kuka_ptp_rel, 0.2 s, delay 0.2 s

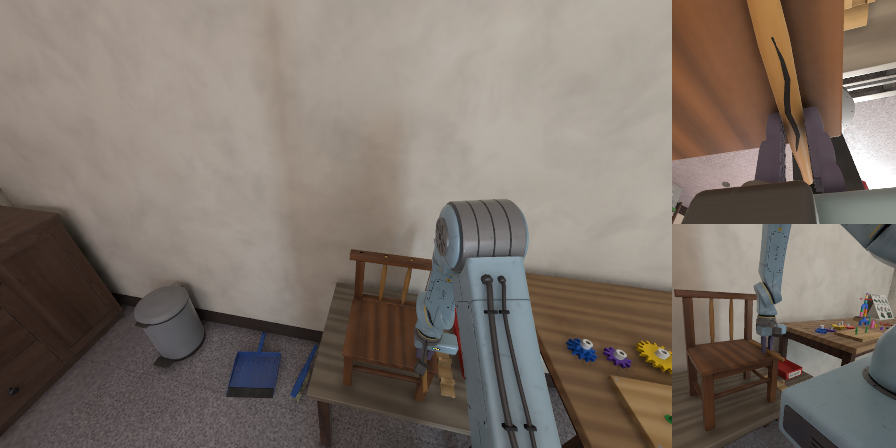R joints -14 43 -9 124 20 17 -20, 472 50 765, -1 0 -100, -1 -100 0, 16. Torso joints 481. Camera 27 202 1487, 81 17 -57, 20 -98 0

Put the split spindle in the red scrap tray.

PTP_REL {A1 -0.56, A2 -1.53, A3 -0.88, A4 0.25, A5 -0.91, A6 1.58, A7 -0.03}
GRIP(0.0)
